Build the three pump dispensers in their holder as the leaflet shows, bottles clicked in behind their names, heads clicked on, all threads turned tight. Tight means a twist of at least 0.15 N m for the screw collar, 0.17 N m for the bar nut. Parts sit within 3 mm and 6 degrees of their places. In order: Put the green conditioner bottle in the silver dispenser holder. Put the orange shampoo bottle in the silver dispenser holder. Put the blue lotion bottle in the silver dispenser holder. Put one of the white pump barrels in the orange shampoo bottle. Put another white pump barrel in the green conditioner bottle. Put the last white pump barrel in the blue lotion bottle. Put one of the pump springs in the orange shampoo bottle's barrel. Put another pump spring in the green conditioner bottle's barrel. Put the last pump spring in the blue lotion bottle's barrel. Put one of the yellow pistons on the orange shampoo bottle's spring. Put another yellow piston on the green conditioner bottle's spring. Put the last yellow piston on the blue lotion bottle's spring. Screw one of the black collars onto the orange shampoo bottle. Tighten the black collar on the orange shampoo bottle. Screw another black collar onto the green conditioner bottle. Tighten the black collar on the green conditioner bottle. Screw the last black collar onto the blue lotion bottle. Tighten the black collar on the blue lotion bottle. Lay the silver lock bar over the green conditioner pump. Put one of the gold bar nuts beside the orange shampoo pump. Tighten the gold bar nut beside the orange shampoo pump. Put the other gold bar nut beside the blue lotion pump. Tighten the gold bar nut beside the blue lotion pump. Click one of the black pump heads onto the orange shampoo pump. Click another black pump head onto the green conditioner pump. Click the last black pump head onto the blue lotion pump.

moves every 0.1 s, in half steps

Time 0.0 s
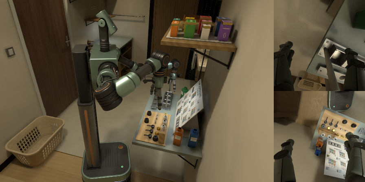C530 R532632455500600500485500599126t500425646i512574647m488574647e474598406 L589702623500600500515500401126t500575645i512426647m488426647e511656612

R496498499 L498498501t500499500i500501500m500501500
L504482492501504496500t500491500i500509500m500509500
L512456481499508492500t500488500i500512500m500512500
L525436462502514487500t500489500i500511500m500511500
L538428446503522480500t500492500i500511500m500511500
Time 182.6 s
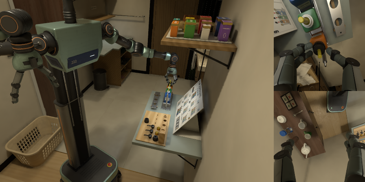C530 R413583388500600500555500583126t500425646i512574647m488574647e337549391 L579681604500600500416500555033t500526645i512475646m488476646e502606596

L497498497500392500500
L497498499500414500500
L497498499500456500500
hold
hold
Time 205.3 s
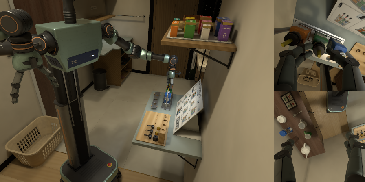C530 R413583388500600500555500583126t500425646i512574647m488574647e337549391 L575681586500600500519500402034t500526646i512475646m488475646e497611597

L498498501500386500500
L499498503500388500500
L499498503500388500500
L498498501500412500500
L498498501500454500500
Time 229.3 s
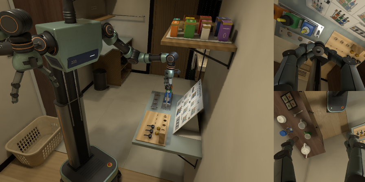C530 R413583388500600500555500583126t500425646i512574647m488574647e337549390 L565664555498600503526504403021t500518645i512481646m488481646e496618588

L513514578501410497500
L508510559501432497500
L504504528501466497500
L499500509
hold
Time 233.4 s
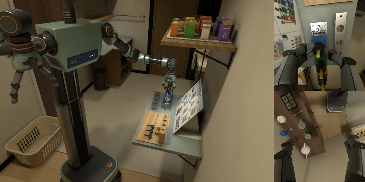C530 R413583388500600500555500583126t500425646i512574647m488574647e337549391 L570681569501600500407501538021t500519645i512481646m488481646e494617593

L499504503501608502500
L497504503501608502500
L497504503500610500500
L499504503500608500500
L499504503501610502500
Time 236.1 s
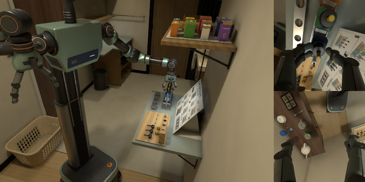C530 R413583388500600500555500583126t500425646i512574647m488574647e337549391 L571682569500600500600500500032t500524645i512476646m488475646e495617592

L498492501500414500500
L497490503500392500500t500501500
L497490503500386500500m500500501
L497494503500388500500
L497496503500388500500
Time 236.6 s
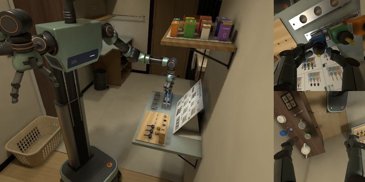C530 R413583388500600500555500583126t500425646i512574647m488574647e337549391 L571681569500600500557500582033t500526645i512475646m488476647e495617592

L497498503500386500500
L498498501500384500500
L498498501500386500500
L496498501500388500500
L496498501500388500500
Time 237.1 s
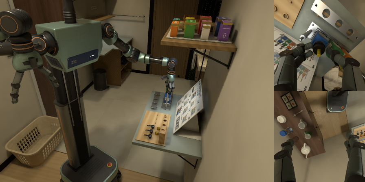C530 R413583388500600500555500583126t500425646i512574647m488574647e337549391 L570681569500600500460500592033t500526645i512475646m488476647e495617593

L496498501500386500500
L497498499499388498500
L497498499499388498500
L498498501500388500500
L498498501500388500500
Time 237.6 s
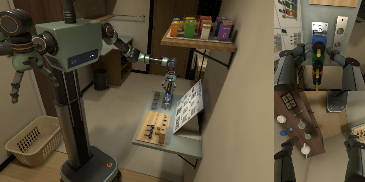C530 R413583388500600500555500583126t500425646i512574647m488574647e337549391 L570680569500600500401500514033t500526645i512475646m488476647e494617593

L497498499500384500500
L497498499500388500500
L499498498499390498500
L500498500499386498500
L498498501500384500500
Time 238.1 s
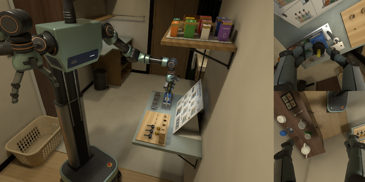C530 R413583388500600500555500583126t500425646i512574647m488574647e337549391 L570680569500600500436500423033t500526645i512475646m488476647e494617592

L498498501498384501500
L500500500500386500500
L501500502500386500500
L500498500500390500500
L498498501500388500500
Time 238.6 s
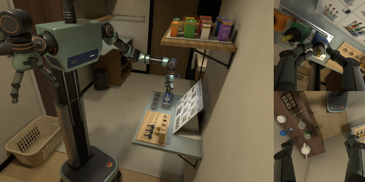C530 R413583388500600500555500583126t500425646i512574647m488574647e337549391 L571681568500600500532500405033t500526645i512475646m488476647e495617592

L499498503500388500500
L499498503500394500500
L499498503500430500500
L498498501500474500500
hold
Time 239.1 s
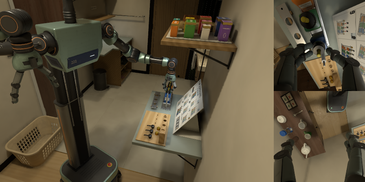C530 R413583388500600500555500583126t500425646i512574647m488574647e337549391 L571681569500600500581500441033t500526645i512475646m488476647e495617592

hold
Lt500497501i500503501m500505500
L498500501t500496501i500504501
L498502501t500496500i500505500m500505500
L498502501t500494500i500506500m500505500
L498502501t500494500i500506500m500506500
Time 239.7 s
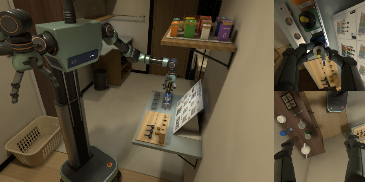C530 R413583388500600500555500583126t500425646i512574647m488574647e337549391 L571681569500600500581500441024t500521646i512480647m488481647e495617591

L498504501499506498500t500499499i500501499m500501499
L498504501499544498500t500493497i500506498m500506498
L498504501500586500500t500487494i500511496m500511496
L498504501500608500500t500483493i500514495m500514495
L497504499500614500500
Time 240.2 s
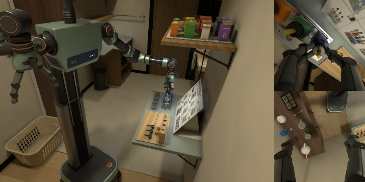C530 R413583388500600500555500583126t500425646i512574647m488574647e337549391 L571681569500600500533500406021t500520645i512481646m488481647e495617591

L497504499500616500500m500515495
L497502499500616500500
L498502501498614501500
L498504501498614501500
L498502501498616501500
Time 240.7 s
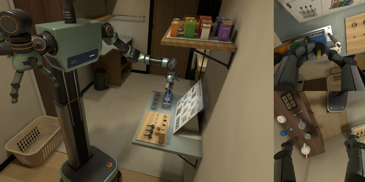C530 R413583388500600500555500583126t500425646i512574647m488574647e337549391 L570682569500600501437501423021t500520645i512482646m488481647e495617591

L498502501498616501500
L498504501498614501500
L498504501498614501500
L498502501500616500500
L498502501500614500500
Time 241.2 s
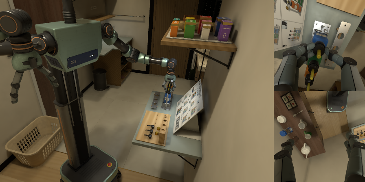C530 R413583388500600500555500583126t500425646i512574647m488574647e337549391 L570682569501600501401501514021t500520645i512482646m488481647e494617592

L498504501498614501500
L498502501499614503500
L499502503501614502500
L498504501501614502500
L498502501500612500500
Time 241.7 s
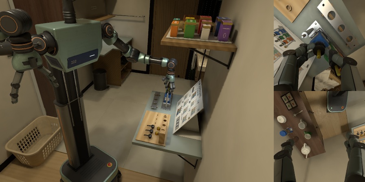C530 R413583388500600500555500583126t500425646i512574647m488574647e337549391 L571682569500600500460500592021t500520645i512482646m488482647e494617592

L498502501500614500500
L501504502500612500500
L500502500503612501500
L500502500502614499500
L500504500500612500500
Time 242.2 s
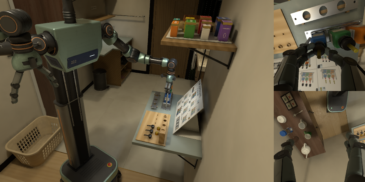C530 R413583388500600500555500583126t500425646i512574647m488574647e337549391 L571682569500600500549500587021t500520645i512482646m488482647e495617592

L500504500500612500500
L500502500502612499500
L500502500502612499500
L500504500500608500500
L500502500500570500500
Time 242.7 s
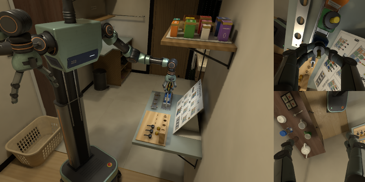C530 R413583388500600500555500583126t500425646i512574647m488574647e337549391 L571682569499600500600501500021t500520645i512482646m488482647e495617591

hold
L500502500499504498500
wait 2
Lt500487496i500509497m500511496
Lt500496499i500503499m500504499
Lt500501500i500499500m500499500
Lt500502500i500498500m500498500
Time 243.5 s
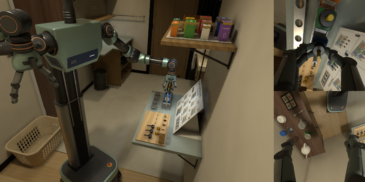C530 R413583388500600500555500583126t500425646i512574647m488574647e337549391 L571682569500600500600500494023t500520645i512480646m488481647e495617591

Lt500504500i500497500m500496500
Lt500504500i500496500m500496500
Lm500496500
Lt500501500i500497500m500497500
L498498501500492500500m500499500
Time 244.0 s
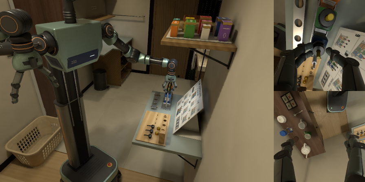C530 R413583388500600500555500583126t500425646i512574647m488574647e337549391 L571683569500600500600500495032t500525645i512476646m488476647e495617591

L497496503500456500500
L497494503500416500500m500499500
L497492503500394500500t500501500
L499492503500388500500
L499494503500390500500
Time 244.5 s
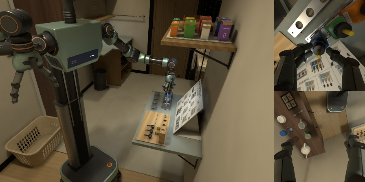C530 R413583388500600500555500583126t500425646i512574647m488574647e337549391 L571682569500600500579500561034t500525645i512475646m488475647e495617592

L496494501500390500500
L496496501500388500500
L496498501500388500500
L496500501500388500500
L496498501500390500500
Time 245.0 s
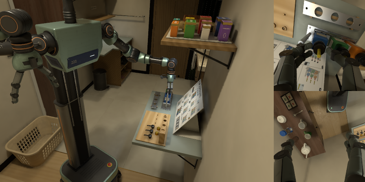C530 R413583388500600500555500583126t500425646i512574647m488574647e337549391 L571681569500600500491500600034t500526645i512475646m488475647e494617592

L496498499500390500500
L496498499500390500500
L496498499500390500500
L497498499500396500500
L497498499500432500500
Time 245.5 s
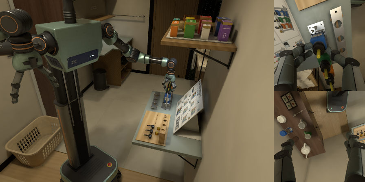C530 R413583388500600500555500583126t500425646i512574647m488574647e337549391 L570681569500600500413500549034t500526645i512475646m488475647e494617592

L499498498500472500500
hold
hold
L497500503t500496500i500503500m500504500
L497502503i500504500m500505500
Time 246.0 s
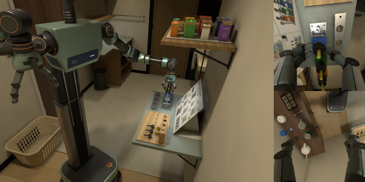C530 R413583388500600500555500583126t500425646i512574647m488574647e337549391 L570681569500600500407500538031t500524645i512476646m488476647e494617592

L496504501t500496500m500505500
L498504501t500496500i500504500m500505500
L498504501t500496500i500504500m500502500
L498504501500508500500t500501500i500504500m500500499
L496510501500540500500t500501500i500504500
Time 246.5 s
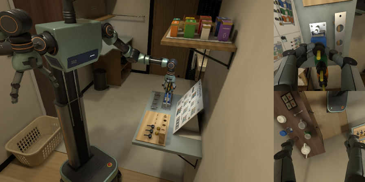C530 R413583388500600500555500583126t500425646i512574647m488574647e337549391 L570682569500600500409500542024t500522645i512481646m488480646e494618592

L497514503498576501500t500493498i500504499m500506499
L497514503498598501500i500502499m500505500
L498512505500602500500m500504500
L498512505500604500500
L498512505501600502500t500494498
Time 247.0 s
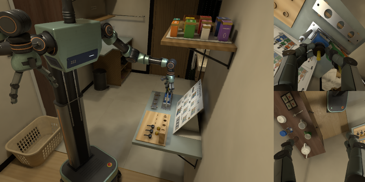C530 R412583388500600500555500583126t500425646i512574647m488574647e337549390 L570683569501600500473501596023t500521645i512482646m488480646e494617592

L499512504501602502500
L499512504501602502500
L499512503500602500500
L499512503500600500500
L501512504501600502500
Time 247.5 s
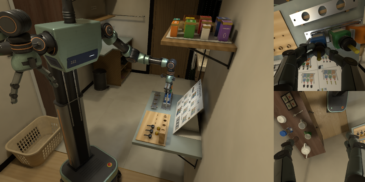C530 R412583388500600500555500583126t500425646i512574647m488574647e337549391 L570683569501600500558500581023t500521645i512482646m488481646e494617592

L501512502501594502500
L499512503501564502500
Lt500494499i500505499m500502500
L496512506500506500500
hold
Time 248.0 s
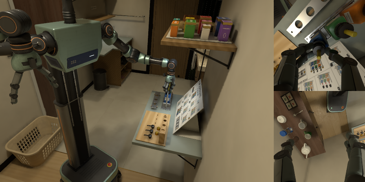C530 R413583387500600500555500583126t500425646i512574647m488574647e337549391 L571683569501600499584500555024t500521645i512479646m488482646e495617591

hold
L496512506501516502500
L496512506501530502500
L496512506501524502500
Li500507499m500500501
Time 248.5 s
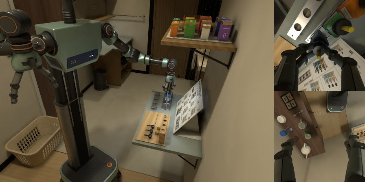C530 R413583387500600500555500583126t500425646i512574647m488574647e337549391 L571683569501600499590500543023t500521645i512479646m488482646e495617591

hold
hold
L498520505500496500500
L497528503501492502500
L497536503501490502500i500505499m500503499
L498544501501488502500
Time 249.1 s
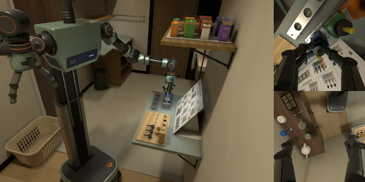C530 R412583387500600500555500583126t500425646i512574647m488574647e337549390 L571683569501600500589499546024t500521645i512479646m488481646e495618590

hold
hold
hold
L497516503t500490498i500508499m500505500
L495498504
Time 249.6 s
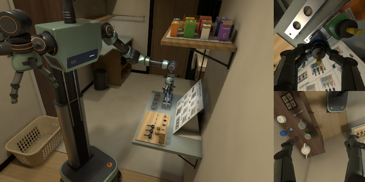C530 R413583388500600500555500583126t500425646i512574647m488574647e337549391 L571686569500600500587500550028t500523645i512477646m488480646e495619589

L495482504t500489497i500510498m500507498
L497480503
Lt500487495i500511497m500508497
hold
Lt500485495i500512496m500509497
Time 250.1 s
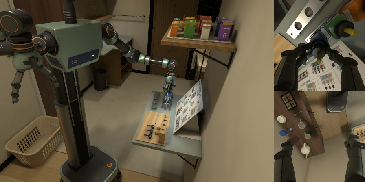C530 R413583388500600500555500583126t500425646i512574647m488574647e337549391 L571684569500600500587500550027t500523646i512477647m488480646e495618591

hold
Lt500484495i500514496m500510497
hold
Lt500483493i500516495m500512496
hold
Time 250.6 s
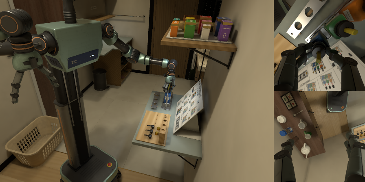C530 R413583388500600500555500583126t500425646i512574647m488574647e337549391 L571684569500600500587500550026t500522646i512477647m488480646e495618591

Lt500484495i500514496m500511497
Lt500493499i500506499m500505499
Lt500501500i500499500m500499500
Lt500502500i500498500m500498500
Lt500503500i500497500m500497500
